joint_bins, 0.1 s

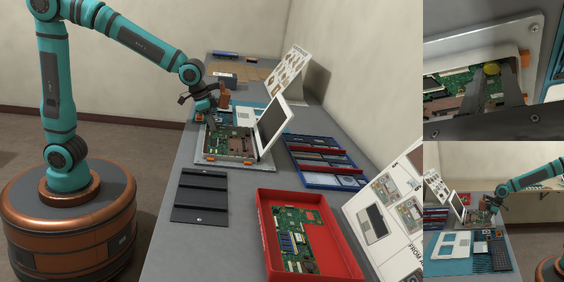R joints -63 -4 118 4 41 -9, 335 559 20, 15 40 -91, -93 35 0, 20. Camera 1367 155 478, -84 33 -43, 32 94 9

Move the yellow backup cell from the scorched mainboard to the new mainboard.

128 128 128 128 128 128 81
